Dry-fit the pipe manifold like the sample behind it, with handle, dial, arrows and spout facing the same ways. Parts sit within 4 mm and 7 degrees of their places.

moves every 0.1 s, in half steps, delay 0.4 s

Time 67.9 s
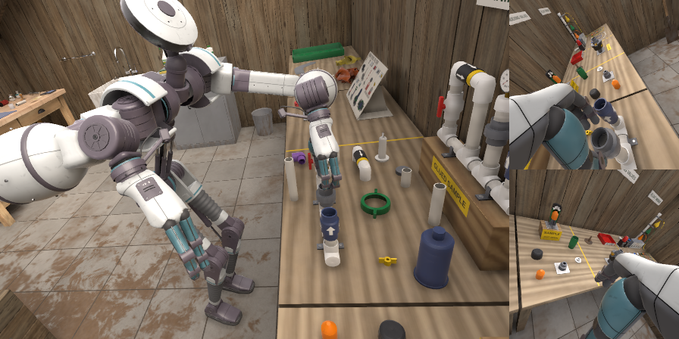C532 R443606357500600500561500421119t521486652i530630654m506630655e311567382 L527630439502600498485502599056t521480653i534404654m509404654e541606574

L488502618499536487500e471486623
L488504618499536487500
L489502620499536486500
L490504622498536488500
L490504622496536489500
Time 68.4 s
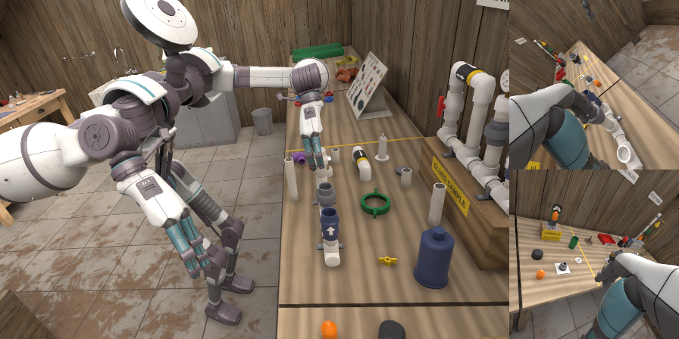C532 R443605358500600500561500421119t521486652i530630654m506630655e311567382 L525627470516599495519502598087t521495653i534388654m509388654e537602607

L490504622496536489500
L489504620495536487500e419470624
L489504620495536487500e412462620
L490506622494536490500
L490508622492536490500
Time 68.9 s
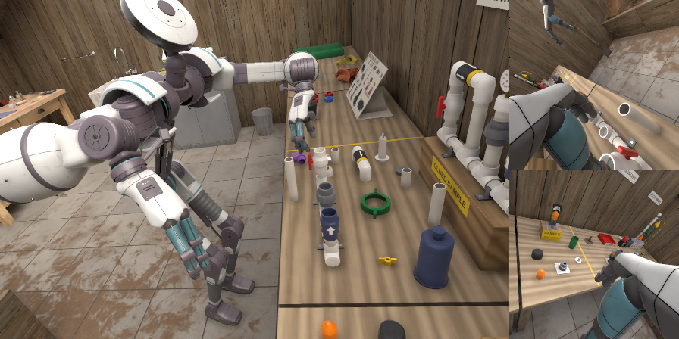C532 R443605358500600500561500421119t521486652i530630654m506630655e311567382 L523628500525595484549502587087t521496653i534388654m509388654e522600639

L491512621492536490500
L491518621490536491500
L493526619491536493500
L494534618491536493500
L495544614489536494500
